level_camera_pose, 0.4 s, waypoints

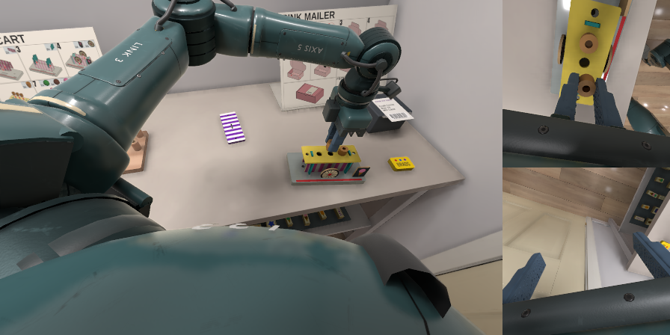R 442 134 14, 0 100 0, -67 0 74, 110. L 199 360 350, -1 100 0, 0 0 -100, 20. Base. Head 31 53. Camera 1275, 0 80 61, 100 0 0
R611533253500600500433500574110 L550590338499600500500500400020 B500500500 E500500

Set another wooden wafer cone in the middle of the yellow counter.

R610533254500600500433500574110 L552594338499600500500500400016
